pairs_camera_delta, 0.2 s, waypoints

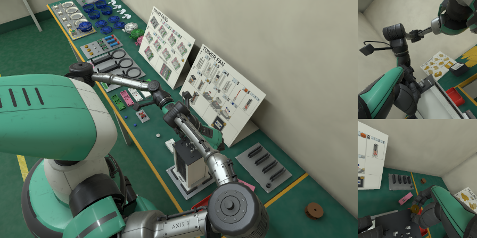R 106 102 850, 4 61 79, 99 8 -11, 16, tips 14 29 124, 25 61 126, 6 59 125, -10 42 56, -22 42 51. L 16 68 891, 42 89 18, -35 -3 94, 0, tips 21 -44 80, 17 -48 125, 6 -43 75, -10 -40 66, -22 -39 60. Base. Camera 985, -4 -61 -79

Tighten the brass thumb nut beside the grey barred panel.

R: position x=+1 y=+2 z=+1 rotation rx=-0.5 ry=+2.4 rz=+3.4 grip=-15 thumb thumb_x=+4 thumb_y=+15 thumb_z=-4 index index_x=-3 index_y=-9 index_z=-3 middle middle_x=+0 middle_y=-4 middle_z=-2 ring ring_x=+0 ring_y=+0 ring_z=+0 little little_x=+0 little_y=+0 little_z=+0 | L: position x=+2 y=+5 z=+3 rotation rx=+0.1 ry=-0.2 rz=+0.1 thumb thumb_x=+0 thumb_y=+0 thumb_z=+0 index index_x=-1 index_y=+2 index_z=-1 middle middle_x=+0 middle_y=+0 middle_z=+1 ring ring_x=+0 ring_y=+0 ring_z=+1 little little_x=+0 little_y=+0 little_z=+0 | base forward=+0 left=+0 turn_left=+0.0
